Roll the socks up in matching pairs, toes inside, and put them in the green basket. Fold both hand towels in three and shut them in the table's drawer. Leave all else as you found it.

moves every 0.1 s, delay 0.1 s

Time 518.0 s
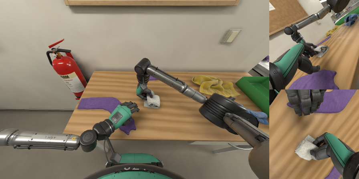C549 R524614329569573498427569503007t516537624i521559625m504558625r487554622l472555609e576573285 L500609300541579546447561442044t515483625i521424625m504424625r487424621l472421609e386560259 E500543

R493503500
R493503500500500498500
R493504500
R493504500500500499500
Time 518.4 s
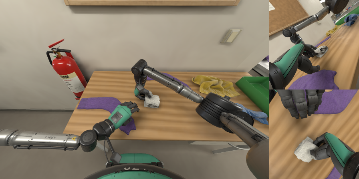C549 R522615329571571498429571503007t516537624i521559625m504558625r487554622l472555609e573573286 L500609300541579546447561442044t515483625i521424625m504424625r487424621l472421609e386560259 E500543

R495503500500500499500
R497502500
hold
hold
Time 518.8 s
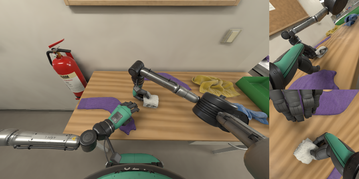C549 R519617330572570497430572503007t516537624i521559625m504558625r487554622l472555609e570573287 L500609300541579546447561442044t515483625i521424625m504424625r487424621l472421609e386560259 E500543

hold
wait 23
R500499500500500501500t500511496i499493497m500497499r500501500l500502500
Rt499502499i499498499m500501500r500505500l500506500
R500499500500500501500t499496501i500501500m500503501r500507500l500507500
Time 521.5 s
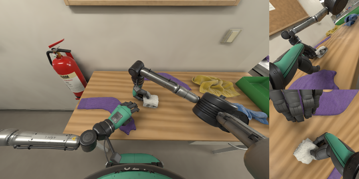C549 R519616330571570498430571503008t516537624i521560625m504558625r487555622l472556609e570573287 L500609300541579546447561442044t515483625i521424625m504424625r487424621l472421609e386560259 E500543

R500499500500500501500t499495501i500502501m500504501r500507500l500507500
R500499500500500502500t499494500i500504500m500506500r500506500l500506500
Ri500502500m500502500r500503500l500503500
R499499499500500501500t499493500i500505500m500504500r500505500l500505500
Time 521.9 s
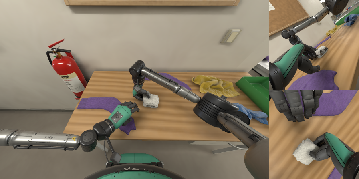C549 R519616330569572498428570503019t515530624i521563626m504564625r487563622l472565609e571573286 L500609300541579546447561442044t515483625i521424625m504424625r487424621l472421609e386560259 E500543

R499498499500500501500t500497500i500502500m500502500r500503500l500503500
R499498500500500501500t500496500i500505500m500505500r500505500l500506500
R500498500500500501500t500499500i500502500m500502500r500502500l500503500
R499498500500500502500t500496500i500505500m500505500r500505500l500506500
